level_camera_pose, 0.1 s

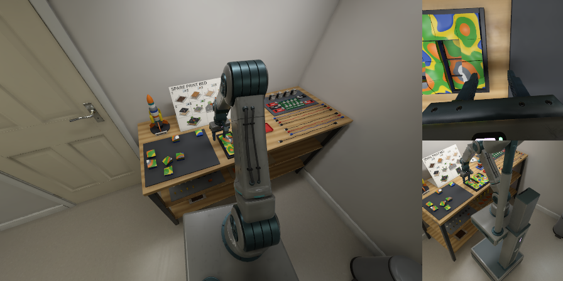R 49 635 580, 0 100 -1, -93 0 -38, 55. Base. Camera 715, 0 75 66, 100 0 0
R512659395500600499407500462055 B500500500

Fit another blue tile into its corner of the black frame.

R498658389501600499410500456055
